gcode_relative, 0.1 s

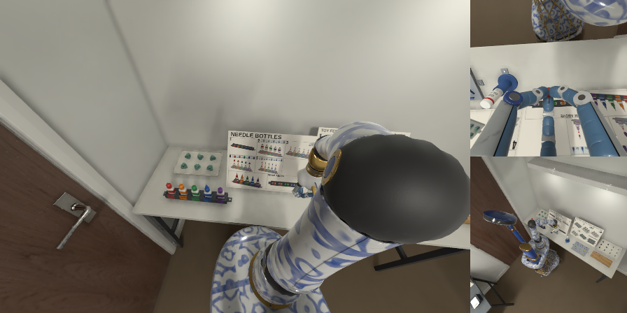R 279 -188 949, -1 0 -100, 78 63 0, 3, tips 0 -9 145, 8 5 146, -9 5 145. Base. Camera 18 135 1507, 67 -14 -73, -20 -98 0

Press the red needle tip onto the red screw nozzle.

G91 G1 X9.1 Y22.5 Z0.7 A0.0 B0.0 C0.0 S0.0
